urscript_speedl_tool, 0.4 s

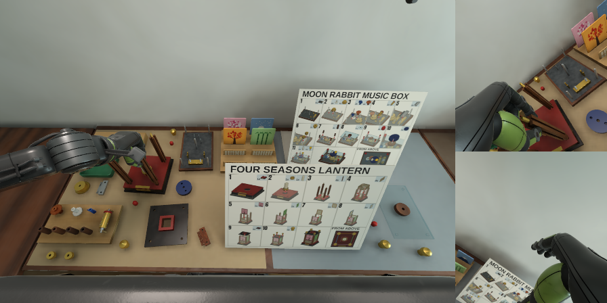R 290 110 435, 0 100 -1, 0 1 100, 96, tips 15 -12 123, 21 106 124, 4 106 125, -13 107 122, -28 104 102. L -256 488 311, 1 100 2, -7 3 -100, 4, tips 14 -33 124, 17 -57 126, 7 -45 62, -10 -43 56, -22 -42 51. Base. Head 0 55. Camera 682, 0 82 57, 100 0 0

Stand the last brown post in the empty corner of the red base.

speedl(in_tool([0.000, 0.000, 0.000, 0.00, 0.00, 0.00]), a=5) # right
rq_move(0) # right
set_thumb([0.000, 0.000, 0.000]) # right
set_index([0.000, 0.000, 0.000]) # right
set_middle([0.000, 0.000, 0.000]) # right
set_ring([0.000, 0.000, 0.000]) # right
set_little([0.000, 0.000, 0.000]) # right
speedl(in_tool([0.002, 0.002, 0.002, 0.03, -0.04, -0.18]), a=5) # left
rq_move(255) # left
set_thumb([0.000, 0.000, 0.000]) # left
set_index([0.000, 0.000, 0.000]) # left
set_middle([0.000, 0.000, 0.000]) # left
set_ring([0.000, 0.000, 0.000]) # left
set_little([0.000, 0.000, 0.000]) # left
set_base([0.000, 0.000, 0.000])
set_head([0.00, 0.00])
